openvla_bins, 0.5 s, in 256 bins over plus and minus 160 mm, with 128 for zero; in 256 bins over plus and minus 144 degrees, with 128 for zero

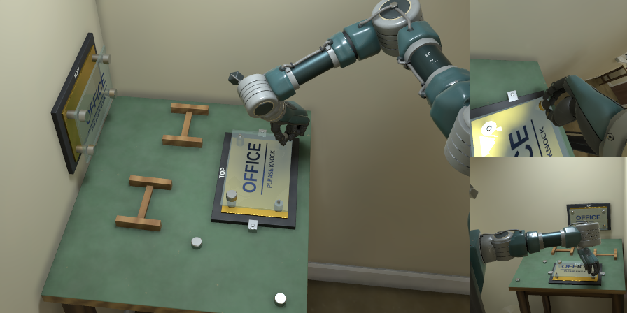R 120 -49 1430, 0 68 73, 80 -44 41, 11, tips 4 35 122, 24 64 125, 5 58 122, -10 43 56, -22 42 51. Base. Camera 1919, 1 -68 -73

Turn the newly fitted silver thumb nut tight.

127 128 128 128 128 128 153 136 106 129 128 145 128 129 149 129 128 125 132 128 127 133 128 128 128
